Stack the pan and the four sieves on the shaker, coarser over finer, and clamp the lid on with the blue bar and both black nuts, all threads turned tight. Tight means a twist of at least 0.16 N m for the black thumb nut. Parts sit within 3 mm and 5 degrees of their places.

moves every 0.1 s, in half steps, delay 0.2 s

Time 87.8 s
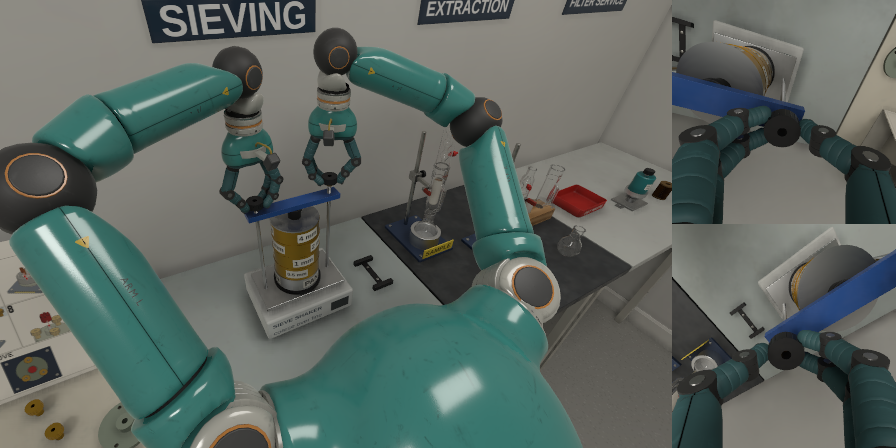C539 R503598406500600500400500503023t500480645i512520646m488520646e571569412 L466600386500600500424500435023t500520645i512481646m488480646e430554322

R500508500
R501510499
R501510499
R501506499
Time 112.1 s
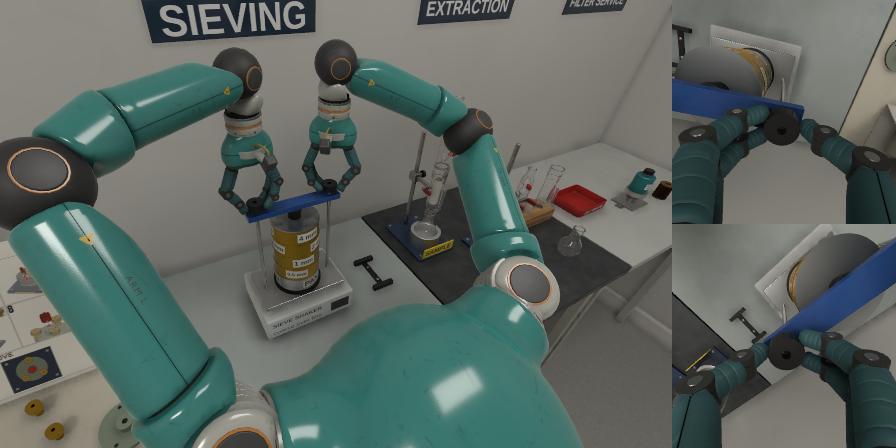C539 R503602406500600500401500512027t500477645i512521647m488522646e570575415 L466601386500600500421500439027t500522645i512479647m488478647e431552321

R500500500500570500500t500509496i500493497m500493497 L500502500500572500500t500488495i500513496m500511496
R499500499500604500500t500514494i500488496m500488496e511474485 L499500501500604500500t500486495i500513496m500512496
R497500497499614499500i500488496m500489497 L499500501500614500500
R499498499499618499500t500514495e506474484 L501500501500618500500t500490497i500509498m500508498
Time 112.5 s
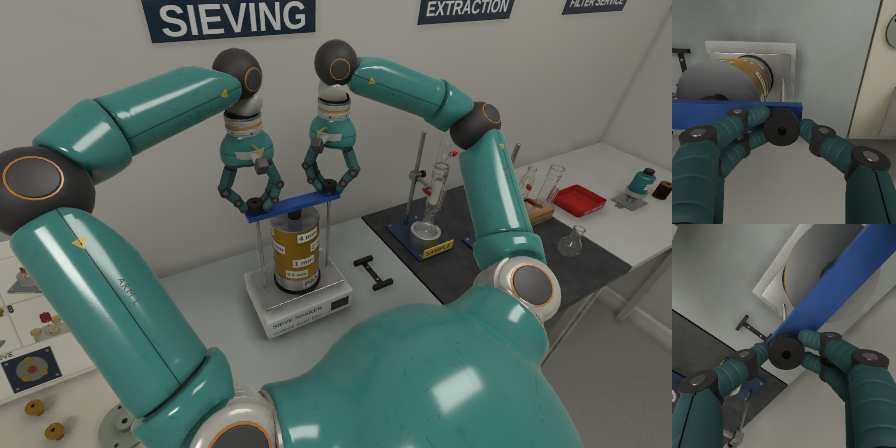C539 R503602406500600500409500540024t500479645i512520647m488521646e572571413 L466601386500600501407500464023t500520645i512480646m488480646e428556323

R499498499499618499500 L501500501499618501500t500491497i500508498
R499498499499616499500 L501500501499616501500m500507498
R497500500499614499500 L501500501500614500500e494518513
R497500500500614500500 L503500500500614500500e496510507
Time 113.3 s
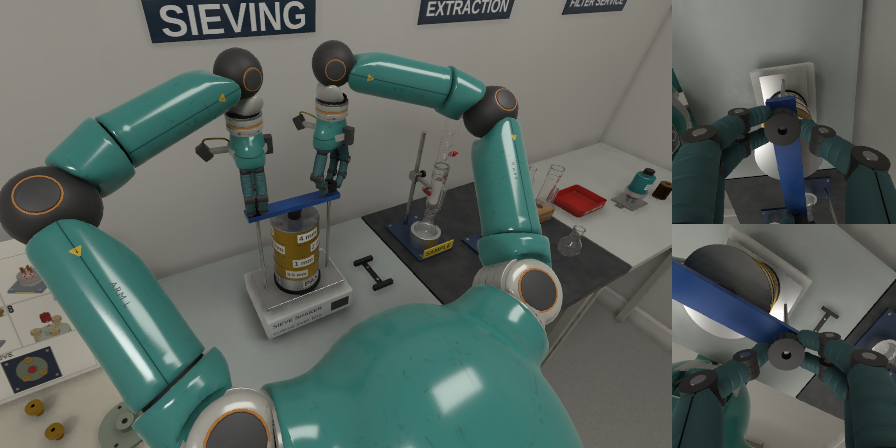C539 R502602406500600500555500583023t500480645i512519646m488520646e574562407 L466601387500600500480500598023t500521645i512481647m488480646e424565330

R500500500500616500500e505476480 L503500497500618500500t500490497i500508498m500507498
R500500500500616500500 L503500497500618500500t500488496i500509497m500508498
R500500500500616500500 L503500497500614500500t500487495i500511497m500510497e499508504
R500500500497612500500e501494493 L503500497500612500500t500486494i500512496e500498500
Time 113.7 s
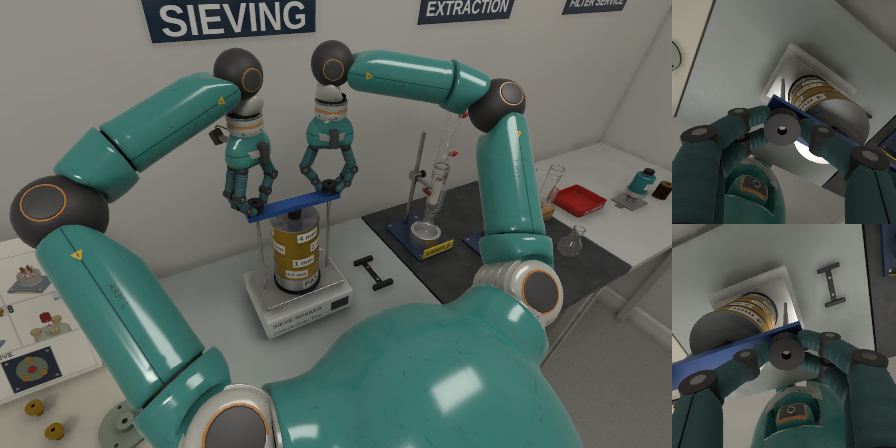C539 R502602406500600500599500510023t500480645i512519646m488520646e575557404 L466601387500600500563500577023t500520645i512481647m488481646e422570333

R500498500497612500500e501500501 L501500496500612500500m500511496e499502501
R500500500500612500500e500504503 L500500497500612500500t500487495e497502503
R500500497500612500500 L500500497500612500500e500498497
R500500497499612499500e501500499 L500500497500612500500t500491497i500508497m500507498
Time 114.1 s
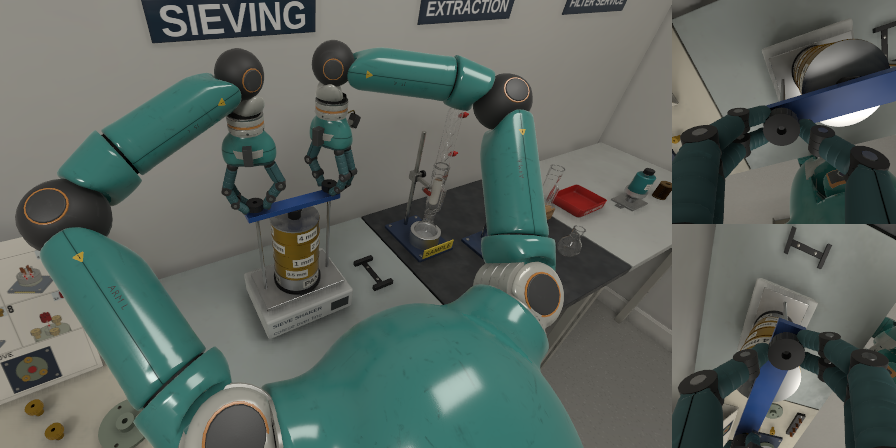C539 R502602406500600499573500431023t500480645i512519646m488520646e575555402 L466601386500600500600500503022t500520645i512480647m488480646e422571334

R500500497499612499500e499504504 L500500497500612500500i500509497m500508498e499500499
R500500497499612499500 L500500497500614500500t500488496i500511497m500510497
R500500497500612500500e501500501 L499500499500614500500t500489496e499502501
R500500497500612500500 L499500499500612500500t500488495i500511496e500498497
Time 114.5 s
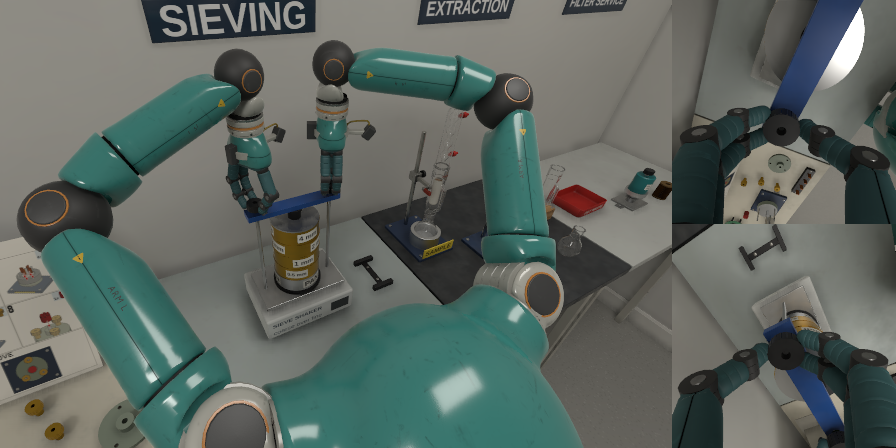C539 R502602406500600500497500400023t500480645i512519646m488520646e576555402 L466601386500600500569500428023t500520645i512480647m488480646e422572334

R500500497499614501500 L499500499500614500500i500512496m500511496
R498500496499614499500 L499500499500614500500t500491497i500508498m500508498e498518511
R497500497499582499500 L500500500500582500500t500489496i500510497m500509497
R499500499500534500500 L501500499500536500500t500487496i500511497m500510497
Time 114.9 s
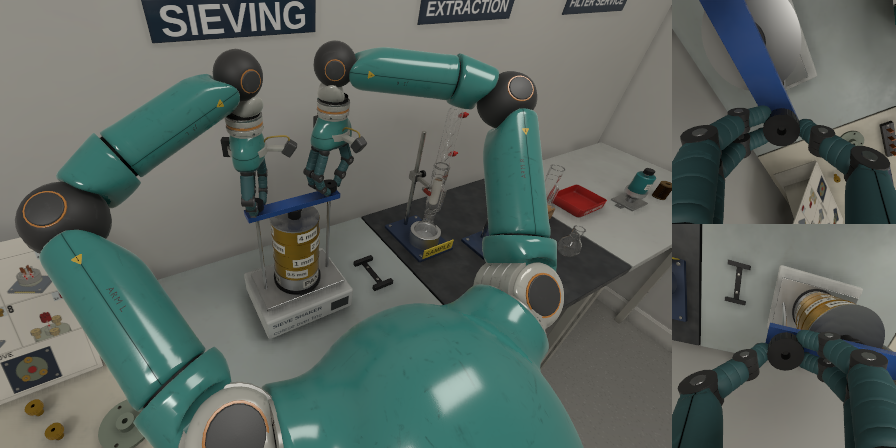C539 R503602406500600500423500436023t500480645i512519646m488520646e577553400 L466601386500600501491501400022t500520645i512480647m488480646e421573334

R499500499 Lt500489496i500510497m500509497
R499500499500500500500 Lt500487495i500511496m500510496
Lm500511496
Rt500513495i500491497m500492497 Lt500488496m500510497
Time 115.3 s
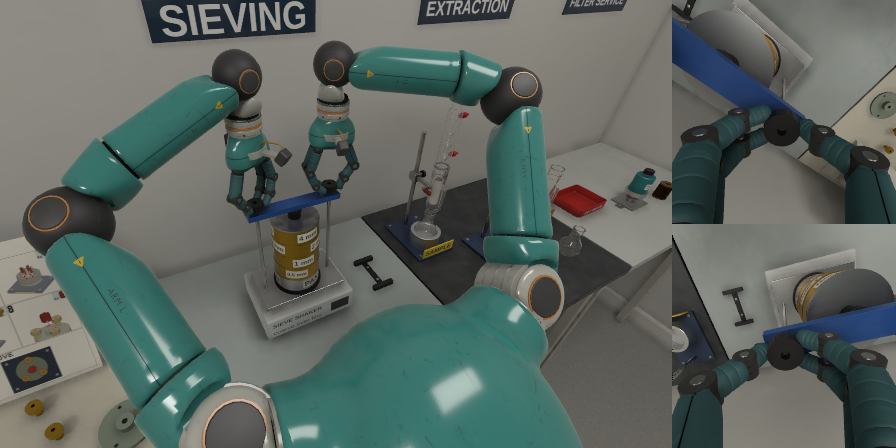C539 R503602406500600500405500469023t500480645i512519646m488519646e576551398 L466601386500600501455501411022t500520645i512481647m488480646e421575335

Rt500506498i500496499m500496499 L501500499500498500500t500494498i500505499m500504499
R499500499500494500500t500499500i500501500m500501500e499508510 L501500499500496500500t500501500i500499500m500499500e503490494
R499500499500490500500t500498500i500502500m500502500e499514516 L501500499500490500500t500502500i500498500m500498500e502484491
R500500500500484500500t500498500i500503500m500503500e501514514 L500500500500484500500t500503500i500497500m500497500e502484491
R500500500500454500500t500497500i500504500m500504500e499526526 L500500500500454500500t500504500i500496500m500496500
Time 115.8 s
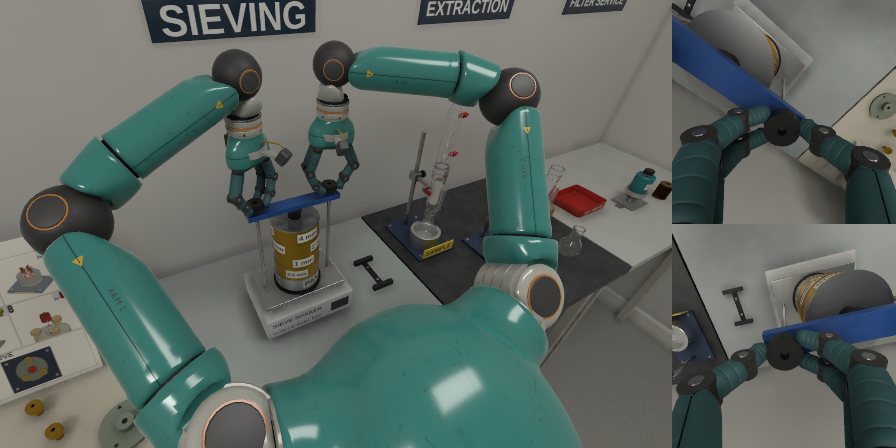C539 R503602406500600500406500466025t500478645i512519646m488520646e576552399 L466601386500600501457500410025t500521645i512480647m488479647e421574335

R499500501501412501500 L500500500500412500500
R499500504501390501500 L501500501500388500500e506476484
R500500503500384500500 L501500501500382500500i500498500
R500500500500382500500t500499500i500502500m500501500 L501498499500382500500t500501500
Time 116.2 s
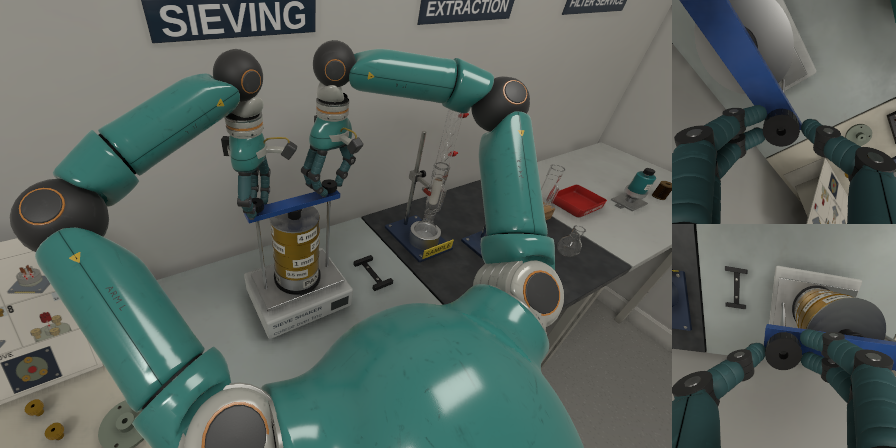C539 R502602406500600500431500428032t500474645i512523646m488524646e576557404 L466601386500600500502500400032t500525645i512476647m488475647e422571333

R499500499501382501500 L500500500501382499500e506476484
R499500499501384501500m500501500 L500500503501384499500t500501500
R499500499501386501500e493514510 L500498500500386500500
R499502501501386501500 L501500501500386500500
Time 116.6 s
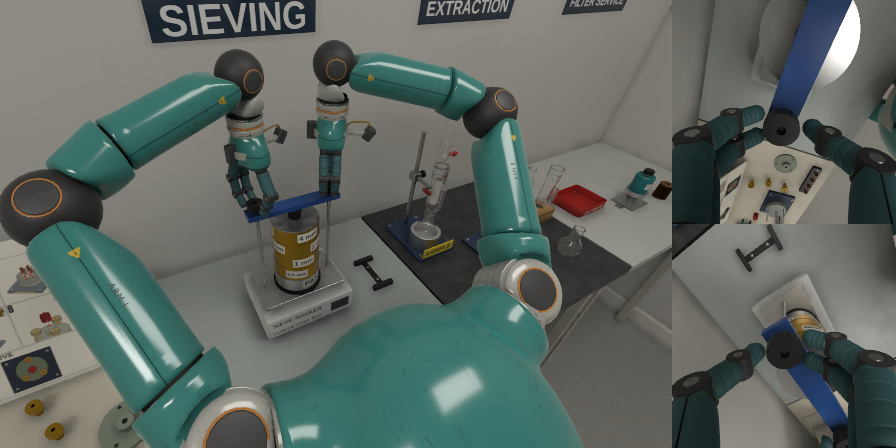C539 R502602406500600500512500401034t500474645i512525646m488525646e574563408 L466601386500600500579501439034t500526645i512474647m488475647e423566330

R500500500501386501500 L499500501500384500500
R499500499501384501500e491518510 L499500501500382500500
R499500499503384500500 L499500501500382500500
R500500497503382500500 L499500501501382499500e513476485
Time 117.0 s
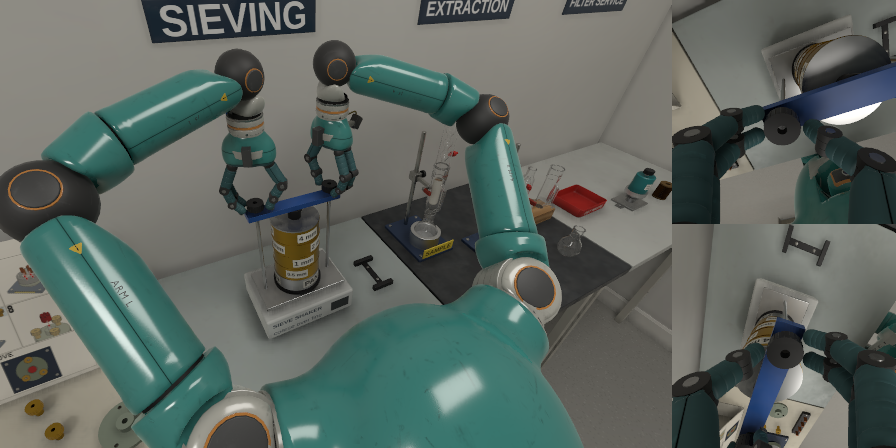C539 R502602406499600500583500445035t500473645i512525646m488525646e573567411 L466601386500600500598500521035t500526645i512474647m488475647e425561327

R501500499500382500500 L499500501501382501500
R501500499500384500500e492516509 L499498501500384500500
R501500499501386501500e499502501 L499500501500386500500
R501500499501388501500 L499500499500388500500e501496496
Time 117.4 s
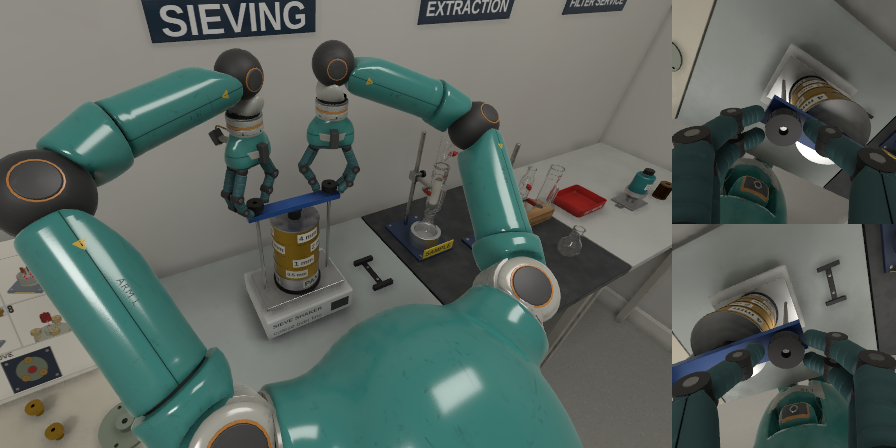C539 R502602406500600500595500530035t500473645i512525646m488525646e571571413 L466601386499600500545500589035t500526645i512474647m488475647e428556324

R501500499501388501500e500506503 L499500499500388500500
R500502500501388501500e504494498 L497502500501388499500e497502500
R501500501501388501500 L500498500501388501500
R503498500501388501500e501502501 L499500499500388500500e497502500
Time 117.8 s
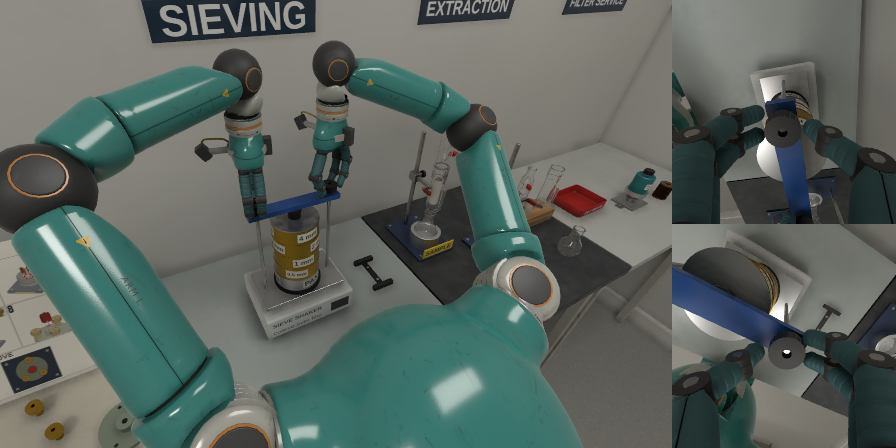C539 R502602405500600500541500591035t500473645i512525646m488525646e570573414 L466601387500600500463500593035t500526645i512474647m488475647e430554323

R501502501500388500500e503498500 L500500500501388499500e497504500
R501500501501388501500 L499502499500388500500e499500499
R501500501501388501500e501502501 L500498497500388500500e501498499
R501500501501388501500 L501500499500388500500
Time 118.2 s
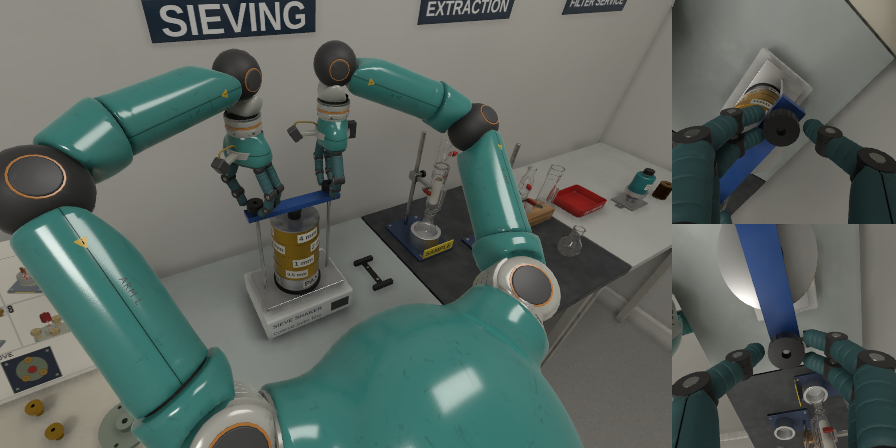C539 R502602405500600500459500591035t500473645i512525646m488525646e571572414 L465601386500600501406500534035t500526645i512474647m488475647e429554322

R501498501501384501500e492514506 L501500499501384499500
R500500500501394501500 L500500497501394499500
R500500500500436500500 L499500499500436500500
hold
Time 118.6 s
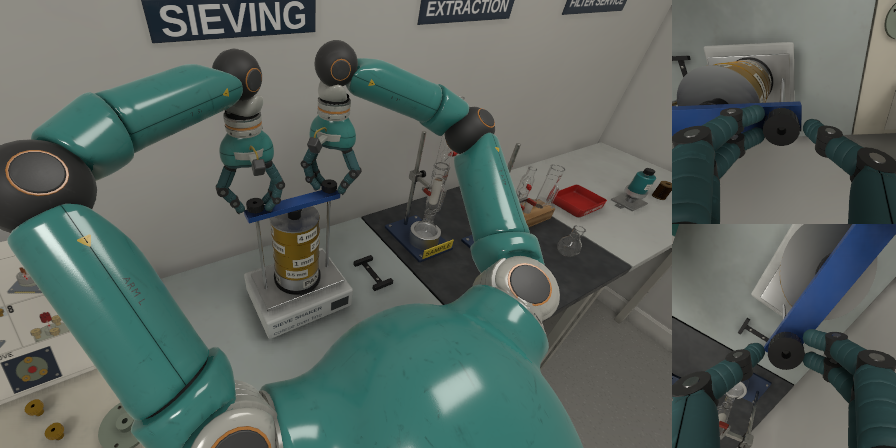C539 R503602406500600500404500529035t500473645i512525646m488525646e570575415 L466601386500600501412500452035t500526645i512474647m488475647e431552321

L500500500500498500500
hold
Rt500505500i500495500m500496500 Lt500496500i500506500m500505500
R500500500500502500500e504490496 L501500501500502500500e493508507
R499500501500504500500t500505500e507486493 L501500501500504500500t500496500m500505500e489512509
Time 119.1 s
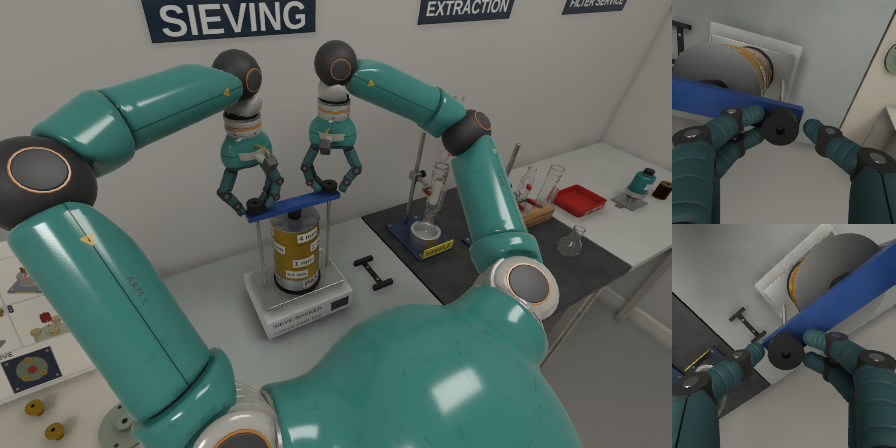C539 R502602406500600500401500511035t500473645i512525646m488525646e569576416 L466601386500600500422500437035t500526645i512474647m488475647e432551320

R499500501500506500500t500505500i500495500m500496500e505486494 L499500501500506500500t500496501i500506500m500505500e491512508
R500500500500506500500t500501500i500495500m500496500e505488494 L500500500500508500500t500496501i500501500m500505500e492510506
R500500500500510500500i500501500 L500500500500510500500t500500501i500502499m500501500
R500500500500524500500t500504499i500497499m500498500 L500500500500522500500t500495497i500506497m500504498
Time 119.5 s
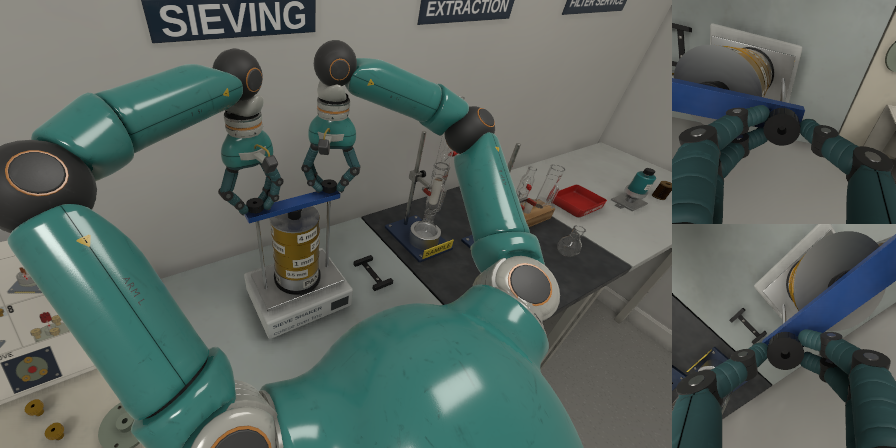C539 R502602406500600500401500514026t500478646i512521647m488521646e570574415 L466601386500600501421500439026t500522645i512479647m488479647e431553321

R500500500500562500500t500511496i500494497m500495498 L500502500500562500500t500489495i500510496m500508496e483526517
R499500499500598500500t500516494i500489496m500491497 L500502500499600501500t500490496i500509497m500507497
R499500499499614499500t500516494i500488496m500489496e508478488 L499500501499614501500
R499500499499618499500 L501500501500616500500m500507498
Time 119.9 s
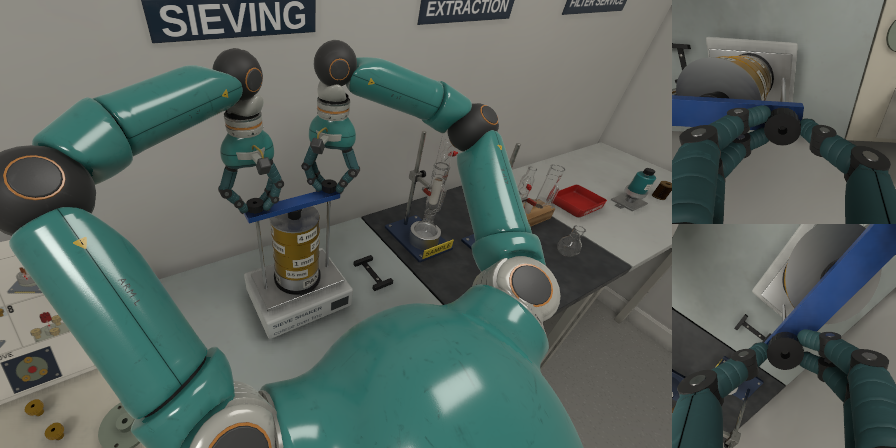C539 R502602406500600500407500538025t500479646i512520646m488520647e571572414 L466601386500600501408500460023t500521645i512481646m488481646e428556323

R497500500499618499500e508474485 L501500501500616500500t500490497
R497500500499616499500 L501500501500618500500
R497500500500614500500 L501500501499616501500e495516512
R497500500500614500500 L501500501499614501500
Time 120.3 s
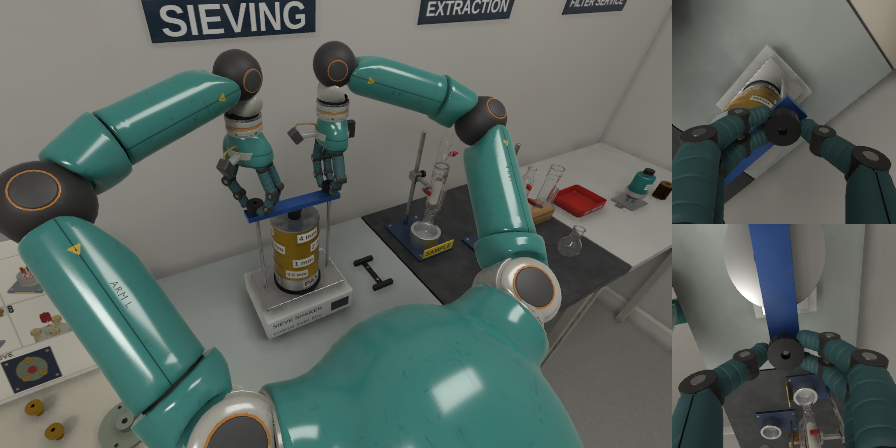C539 R502602406500600500459500591023t500480645i512519646m488520646e573567411 L466601386500600501406500534023t500521645i512481646m488481646e425562327

R497500500500616500500 L503500500500614500500
R497500500499616499500 L503500500499616499500
R497500500497616500500 L503500500500618500500t500489496i500509498e496518513
R497500500499618501500 L503500500500618500500t500488496m500507498
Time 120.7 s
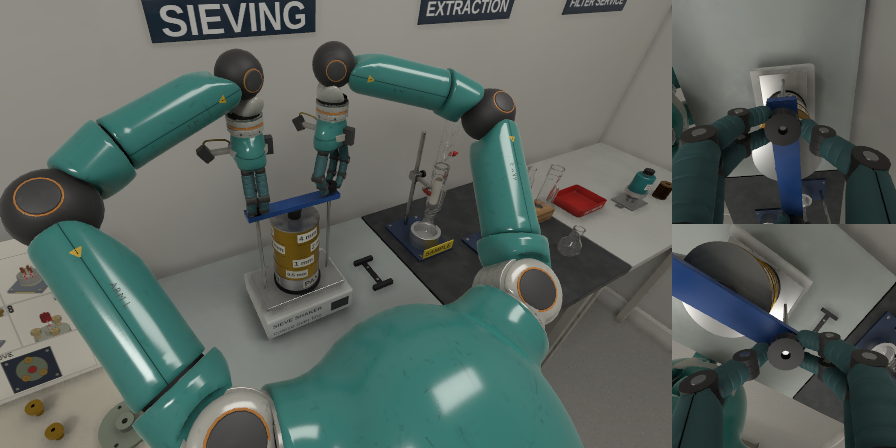C539 R502602406500600500553500585023t500480645i512519646m488520646e574563408 L466601387500600500476499597023t500521645i512481646m488481646e423566330

R499500501500618500500e505474480 L503500500500618500500t500487495i500511497m500509498
R499500501499616499500 L503500500500618500500t500486494i500512496m500510497e499510510
R499500501499616499500 L503500497500616500500e499502501
R499500501500612500500 L503500497500612500500
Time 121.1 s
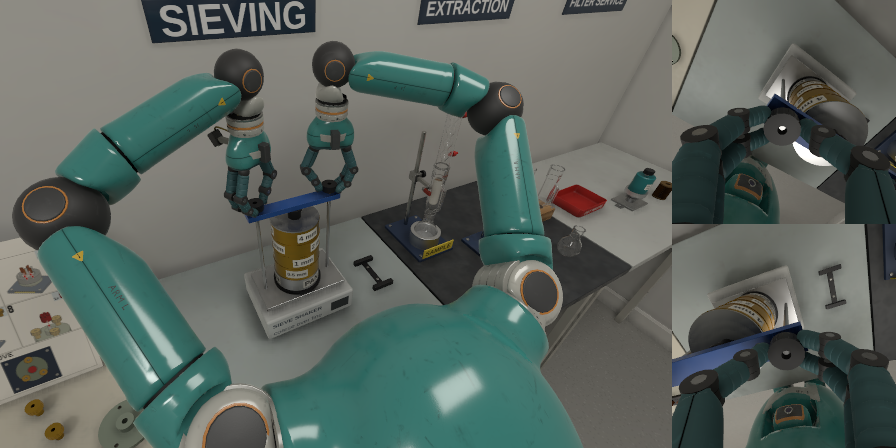C539 R502602406500600500599500513023t500480645i512519646m488520646e575559405 L466601387500600500559500580023t500520645i512480647m488481646e422571333

R500500500500610500500e501500499 L501500499500612500500t500487495e499508504
R500500500499612501500 L501500499500612500500e500496494
R500500500497612500500e500500500 L501500499500612500500e500498497
R499500499499612499500e499502501 L501500499500612500500e498498496
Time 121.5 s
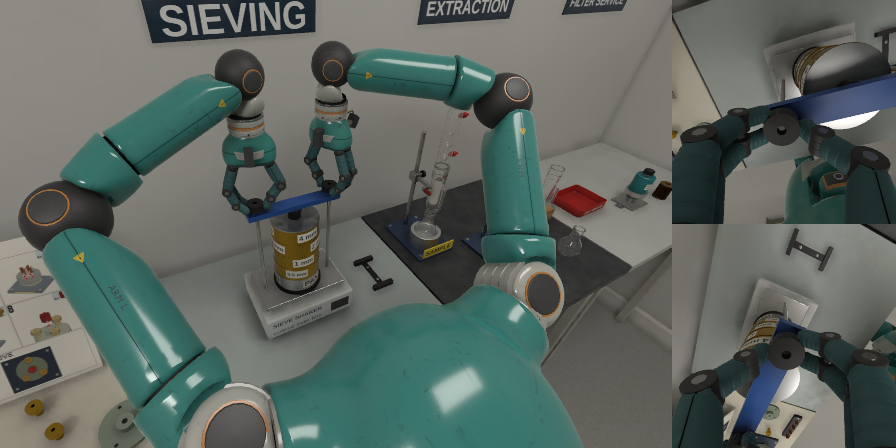C539 R502602406500600500575500434023t500480645i512520646m488520646e575555402 L466601386499600500600501507022t500520645i512480647m488481646e422572334

R500500500499612499500e500502503 L501500499500614500500e499502499
R500500497500610500500e501500501 L501500499500612500500e497502500
R500500497500612500500e501498499 L500500500499612499500e500502500
R500500497500612500500e500500500 L500500500499612499500e500502500
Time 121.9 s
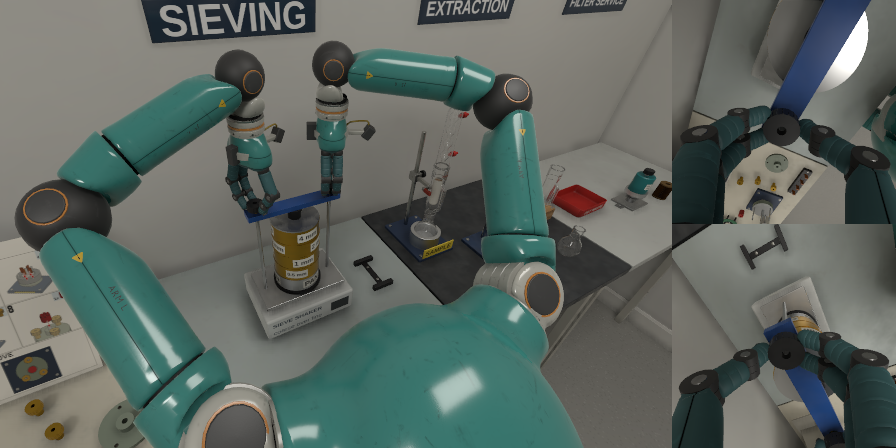C539 R502602407500600500500500400023t500480645i512520646m488520646e576555402 L466601386499600501572501430022t500520645i512480647m488480646e422572334

R499500499497614500500 L500500500500614500500e500500500
R499500499497614500500 L500500500500616500500
R497500497500590500500 L501500499500592500500
R497500497500544500500 L501500499500544500500
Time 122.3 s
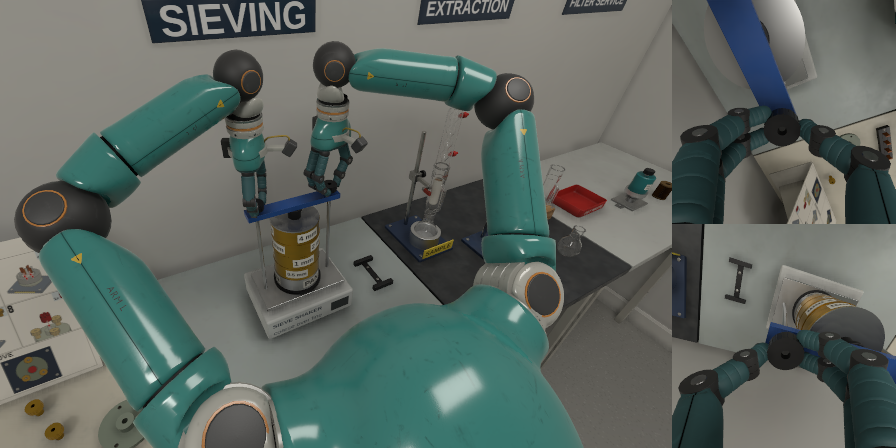C539 R503602406500600500425500433023t500480645i512519646m488519646e576555401 L466601386499600500496500400022t500520645i512481646m488481646e422572334

R499500499500512500500 L501500499500512500500
hold
hold
R499500499500496500500t500508498i500495499m500495499e499508507 L503500500499496499500t500493498i500506499m500505499
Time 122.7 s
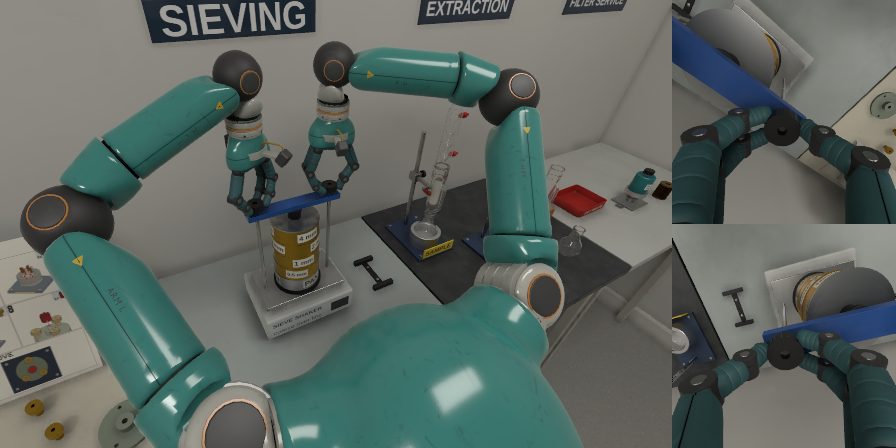C539 R503602406500600500405500470023t500480645i512519646m488519646e576552399 L466601386500600501455501411022t500520645i512481646m488481646e421574335

R499500499500494500500t500501500i500499500m500499500e499514513 L503500500499494499500t500501500i500501500m500501500
R499500499499488501500t500499500i500502500m500502500e499514513 L501500499500490500500t500501500i500498500m500498500e503490497
R499500499500478500500t500498500i500503500m500503500 L501500499500478500500t500502500i500497500m500497500e503488494
R499500501501442501500t500497500i500504500m500504500 L501500499500442500500t500503500i500496500m500496500e506470481
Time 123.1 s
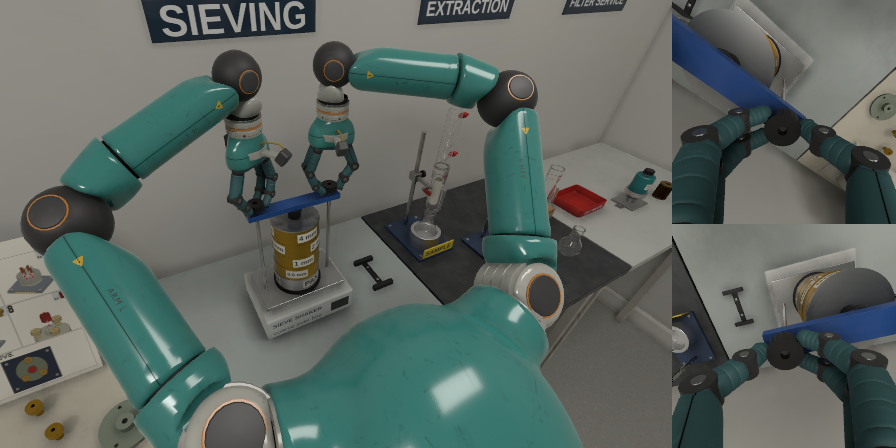C539 R503602406500600500405500468024t500479646i512519646m488519646e576554400 L466601386500600500457501410024t500521645i512481647m488480646e421574335

R499502501501404501500i500504500m500504500 L500500500500404500500i500496500m500497500
R500502503501388501500t500498499m500502500 L500500500500388500500e509468481
R499500501500384500500t500498499m500501500 L501500501500384500500i500498500m500498500
R499500501500384500500i500501500m500501500 L501498501500384500500t500501500i500498500
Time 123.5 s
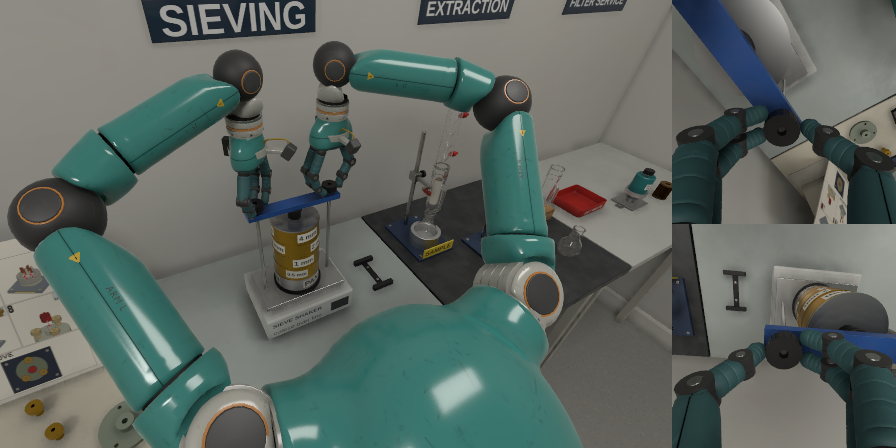C539 R502602406500600500427500432031t500475646i512523646m488523646e576557403 L466601386500600501497501400031t500524645i512477647m488476647e422569332

R499500499501384501500t500499500i500501500 L501500501500384500500t500501500
R500500500501384501500m500502500 L500500500500384500500
R500500500503384500500i500501500e495514509 L500500500501384499500t500501500
R499500499501386501500 L499500501501386499500
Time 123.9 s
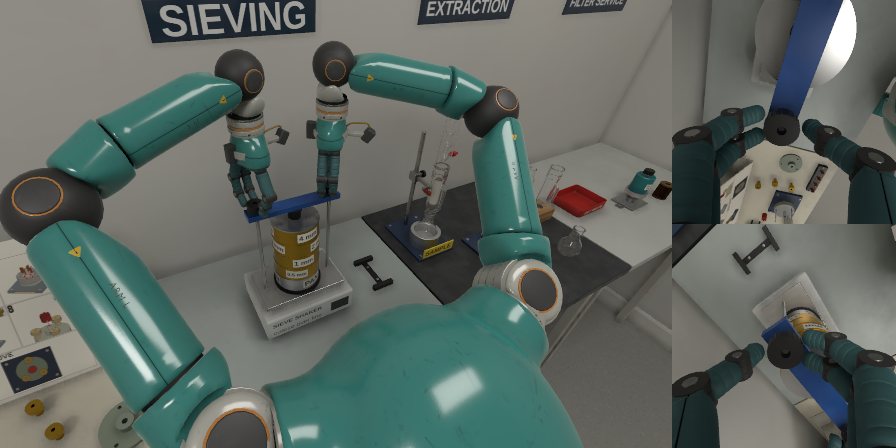C539 R502602406500600500506500400034t500473645i512525646m488524646e574563408 L466601386499600500575500434034t500526645i512475647m488475647e424565329

R499500499501384501500 L499500501500386500500e512476487
R500500500501384501500 L500500503500384500500
R499500499501384501500e491518510 L500500503500384500500
R499502499501386501500 L499500501500386500500
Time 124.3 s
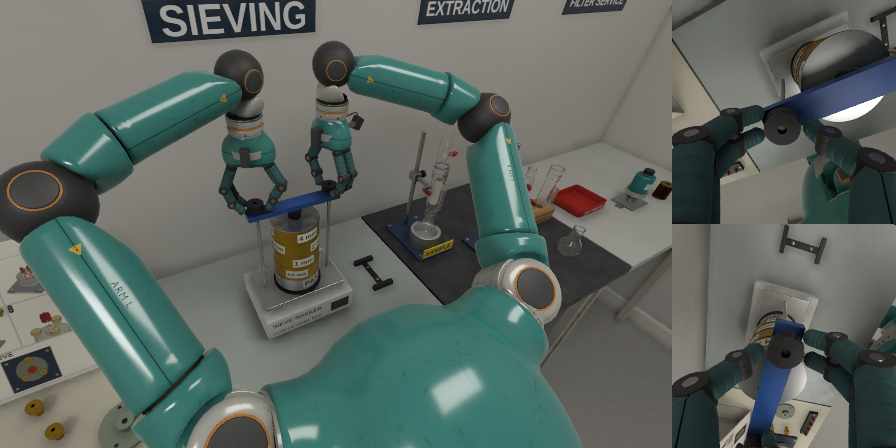C539 R502602406500600500580500440036t500473645i512525646m488526646e573567411 L466601386500600500599500514035t500526645i512474647m488475647e426560326

R500500497503388500500 L497498500500388500500
R501500499503390500500e495512506 L499500501500390500500e504492496
R501500499500390500500e501496499 L500500500500390500500e499500499
R501500499500390500500e504496498 L499500499500390500500e497502500
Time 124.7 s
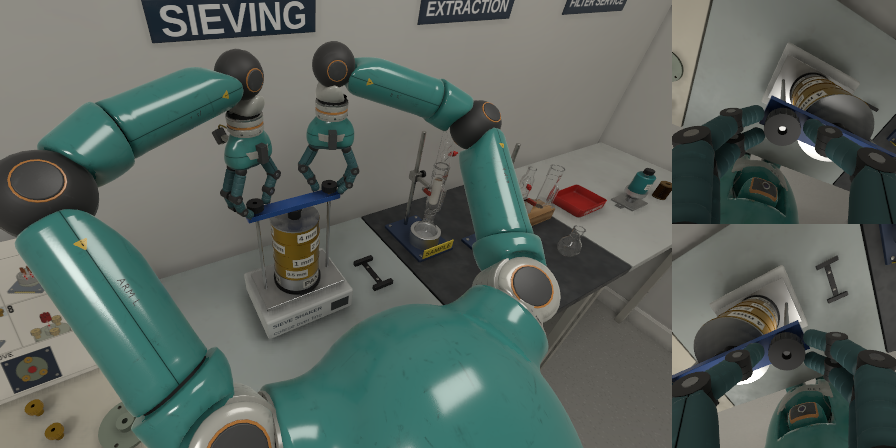C539 R501602406500600500598500522036t500473645i512526646m488526646e571571413 L466601387500600500553500585035t500527645i512474647m488475647e429556324

R501500499501390501500e500504503 L499500499500392500500
R500500500501422501500 L499500501500422500500e501498499
R500500500500466500500 L500500500500466500500
Re503496497
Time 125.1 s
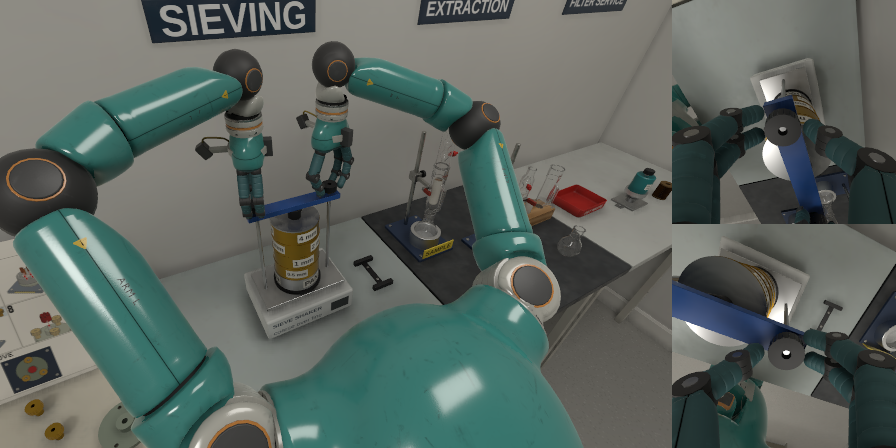C539 R502602405500600500550500587036t500473645i512526646m488526646e571571413 L466601386500600500474500597035t500527645i512474647m488475647e429556324

hold
hold
R503498500500504500500t500501500i500499500m500499500 L501498501501502501500t500499500i500502500m500502500
R503498500500506500500t500505500i500495500m500491500e507490495 L500498503500504500500t500495500i500506500m500505500e496508507
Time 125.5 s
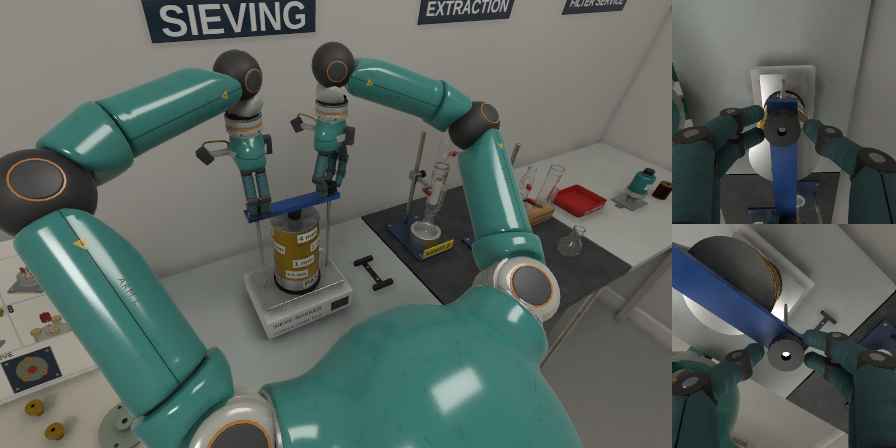C539 R502602406500600500536500593036t500473645i512526646m488526646e571571413 L466601387500600500460500592035t500527645i512474647m488475647e428556324

R501498499500506500500e508484491 L501500501500506500500e492512509
R500500500500506500500t500504500i500495500m500496500e507486493 L500500500500508500500t500495500i500506500m500505500e493512507
R500500500500508500500t500504500i500495500m500501500 L500500500500510500500t500495500i500501500m500505500
R500500500500520500500t500502499i500498499m500498499 L500500500500520500500t500497499i500503499m500502499
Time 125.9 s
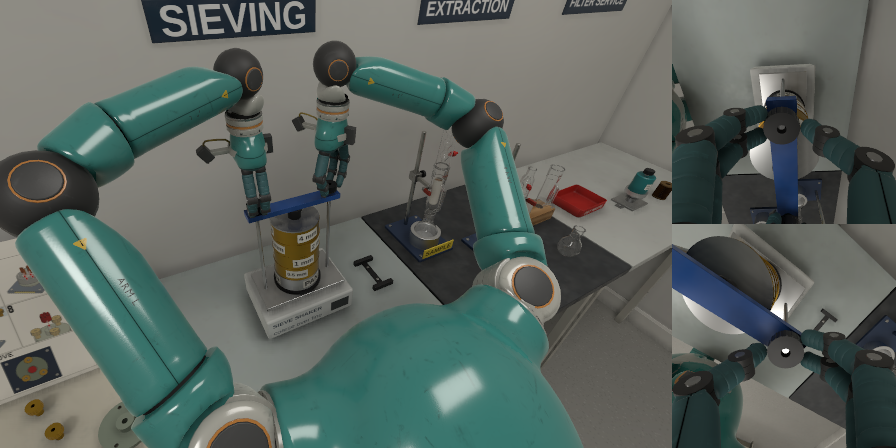C539 R502602405500600500540500592028t500477645i512523647m488521646e572569412 L466601387500600500462500593028t500523645i512478647m488478647e428557325

R499500501500558500500t500507498i500495498m500493498 L500500500500552500500t500492497i500508497m500506498
R499500501499596499500t500508497i500494498m500492498 L500502500500584500500t500488495i500512496m500509496
R499500501499612499500t500507498i500496499m500494499e508476485 L500500500500596500500t500490496i500509497m500507497
R499500501500614500500t500509497i500494498m500494498 L501500501500598500500i500510497m500508498
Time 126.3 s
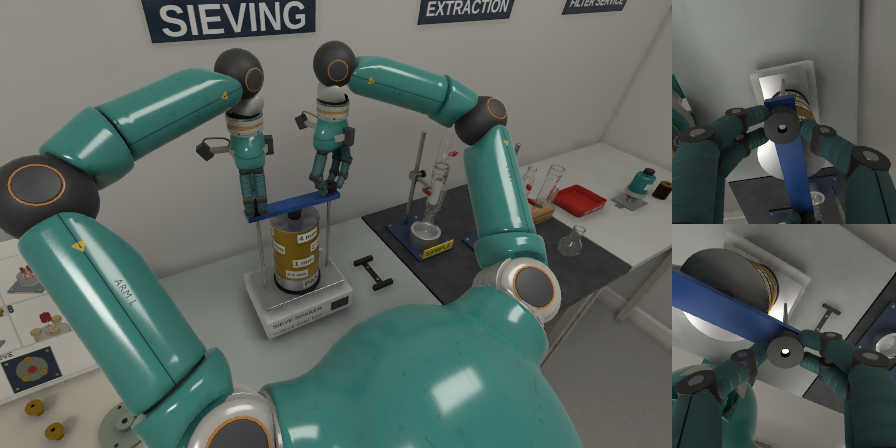C539 R502602406500600500552500586026t500478645i512521647m488521646e573568411 L466601387500600500475500597026t500522646i512478647m488480647e427559326

R499500501500616500500m500493498 L501500501500600500500t500490497e495514509
R499500501499616499500t500510497i500493498m500492498 L500500500500600500500t500488496i500511496m500510497e497508506
R500500503497618500500t500511497m500491498 L500500500501602501500i500512497
R501500501499618499500t500512496i500492498m500490497 L501500501500602500500t500486495i500513496m500511496
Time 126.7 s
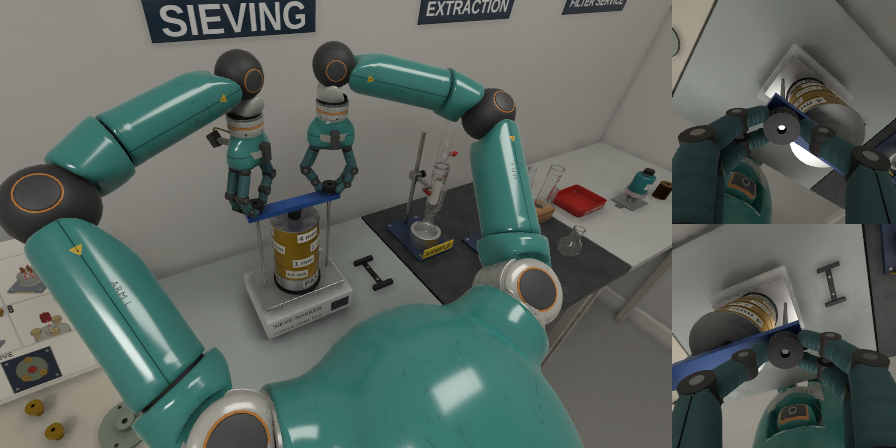C539 R502602406500600500600500509023t500479645i512520646m488519646e574563408 L466601387500600500553500585024t500520645i512479646m488480646e425564329

R501500501499620499500t500510496i500493498m500491497 L501500501500602500500e495516512
R501502501499618499500t500512496i500493498m500490497 L501500501500602500500
R503500500500618500500t500514495i500491497m500489496 L501500501500602500500
R501500501499614499500 L501500501500602500500e496514507
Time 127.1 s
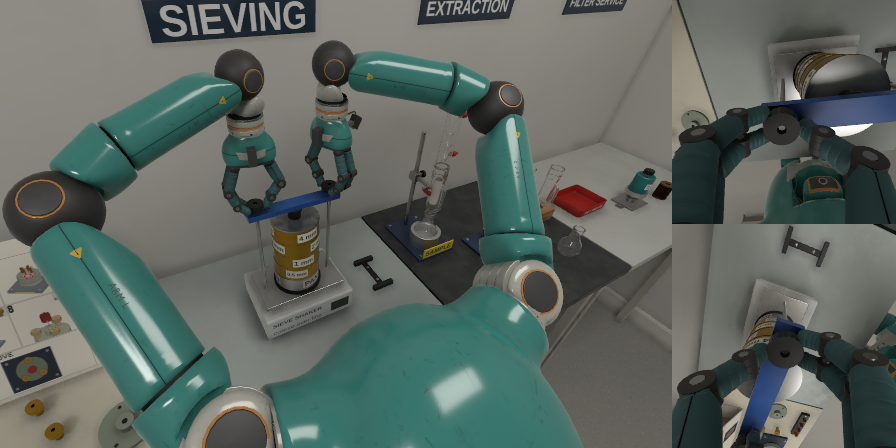C539 R502602406500600500570500428023t500479645i512519646m488519646e575559405 L466601386500600500597500524023t500520645i512480647m488480646e423567331

R500500500500574500500m500488496 L501500501500602500500e500498497
R500500500500528500500 L501500501500598500500e501494496
L501500501500564500500
R500500500500502500500 L501500501501524499500
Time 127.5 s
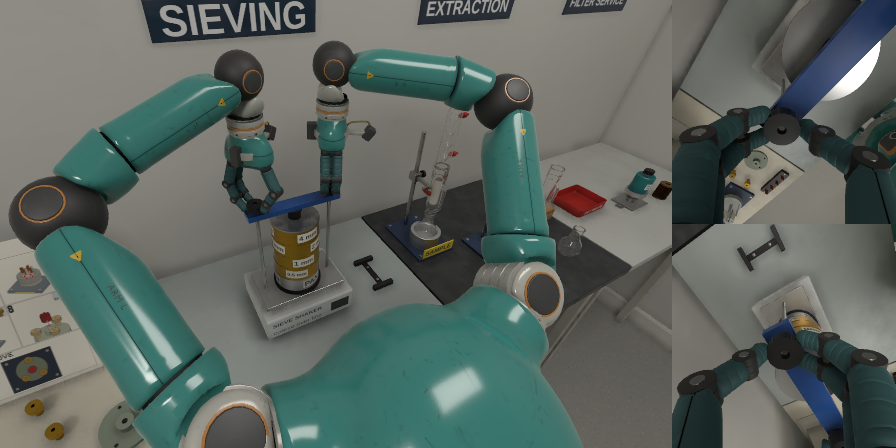C539 R502602406500600500503500400023t500479645i512518646m488519646e576555402 L466601386500600500587500450023t500520645i512480646m488481646e423569332

R500500500500500500500 L500500500500484500500
hold
L501500501
hold
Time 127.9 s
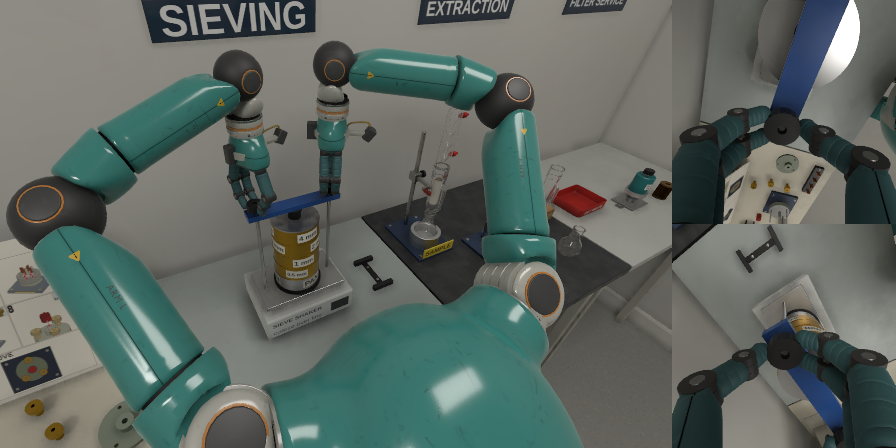C539 R502602406500600500501500400023t500479645i512518646m488519646e576555402 L466601386500600500573500432023t500520645i512480646m488481646e422569332

hold
L501500501500498500500t500493498i500506499m500506499
L500500500500494500500t500501500i500501500m500501500
L500500500500490500500t500502500i500498500m500499500
Ri500493499 L500502500500484500500t500503500i500497500m500497500
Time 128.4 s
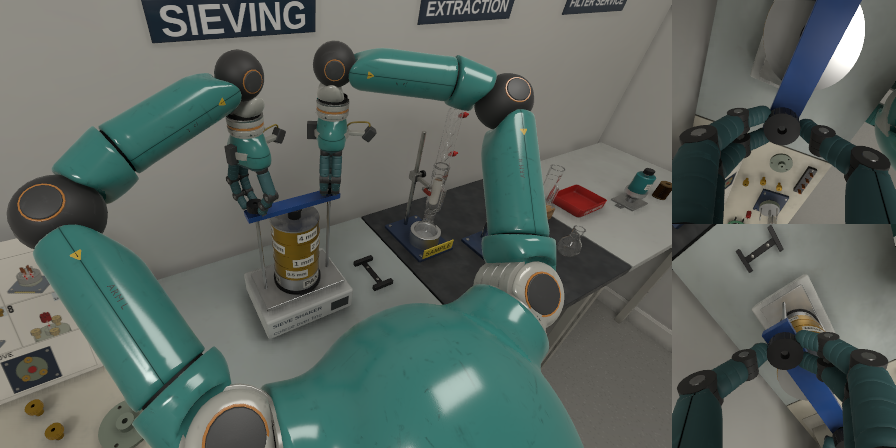C539 R502602406500600500502500400023t500479645i512518646m488519646e576555402 L466601386499600500576500435023t500521645i512480647m488480646e423569332

L500502500500476500500t500503500i500496500m500496500
L500500500500472500500
L500500500500482500500i500497500
Lt500502500m500498500
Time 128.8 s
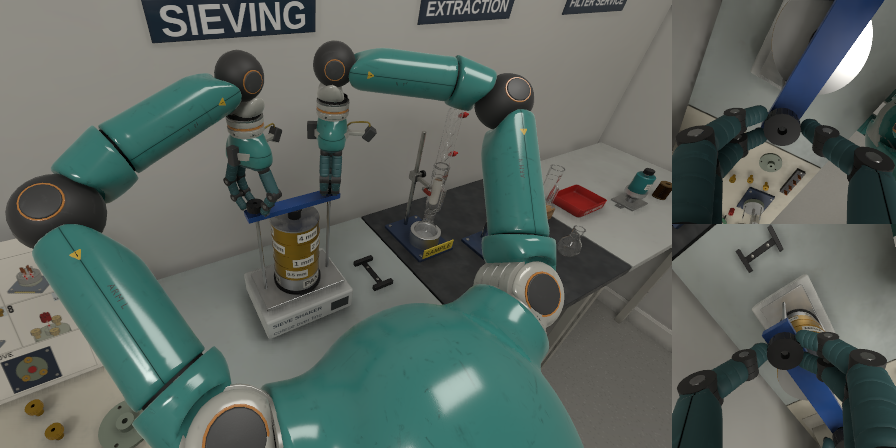C539 R502602406500600500502500400023t500479645i512518646m488519646e576555402 L466602386499600500584500446030t500524645i512477647m488477647e423568332

hold
hold
L500498500500502500500t500496500i500505500m500505500
L500498500500504500500i500506500
L501500499500506500500t500495500m500505500
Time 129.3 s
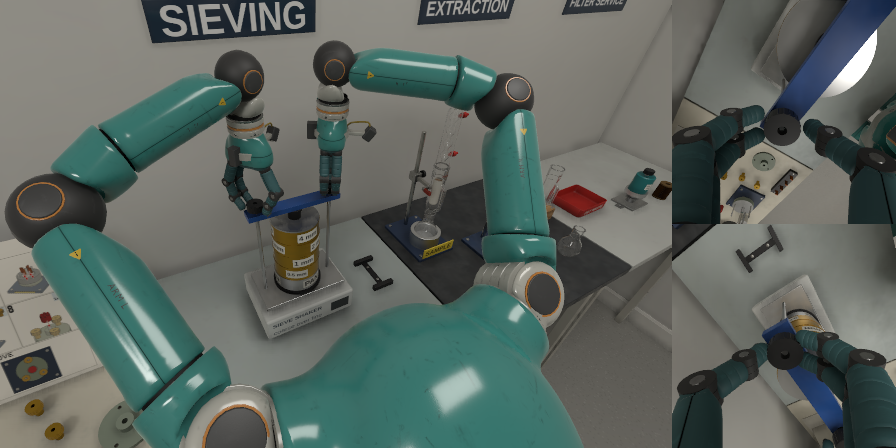C539 R502602406500600500502500400023t500479645i512518646m488519646e576555402 L466602386500600500587500450035t500526645i512474647m488475647e423568331

L500500500500506500500t500495500i500506500m500505500
L500500500500506500500t500495500i500501500m500501500
L500500500500504500500t500497499i500504499m500503499
L500500500500504500500t500492497i500508497m500507497
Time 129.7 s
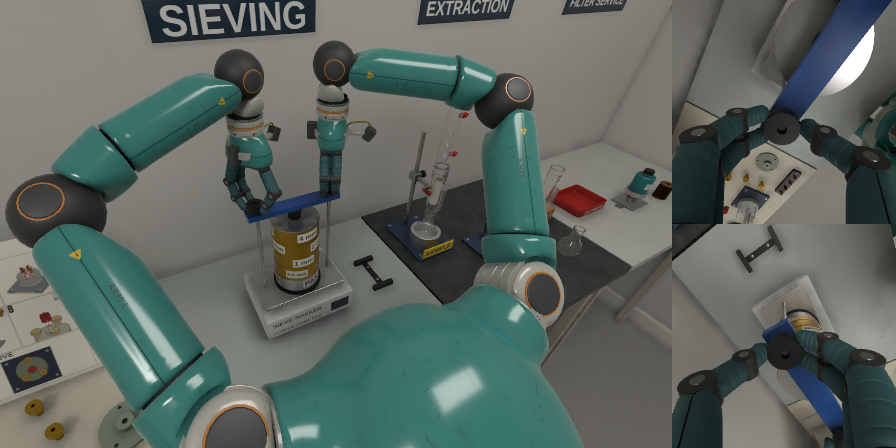C539 R502602406500600500502500400023t500479645i512518646m488519646e576555402 L466601386500600500585500447026t500522646i512479647m488479647e423568331

L500500500500506500500t500487495i500513496m500512496
L500500500500510500500t500485494i500513495m500512496
L500500500500520500500t500485494
L501500499500556500500e500502503
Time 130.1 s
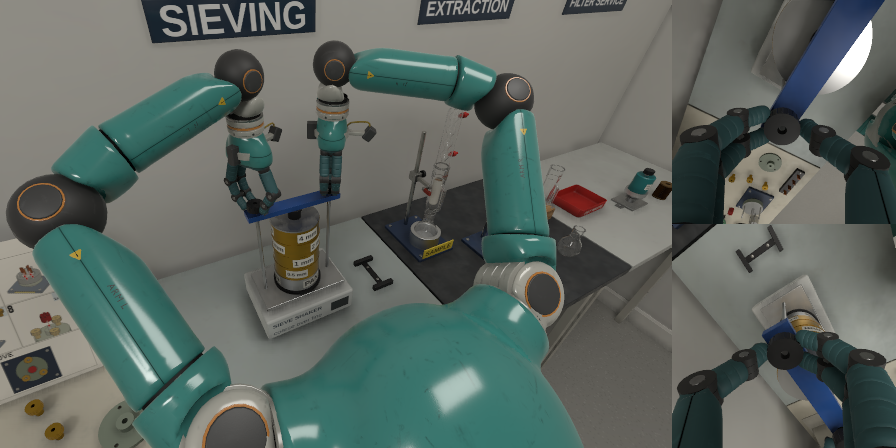C539 R502602406500600500502500400023t500479645i512518646m488519646e576555402 L466601386499600500583500444023t500521645i512480647m488481646e423568332

L501500499500582500500i500513496e500496497
L500500500500560500500
L500500500500524500500
hold
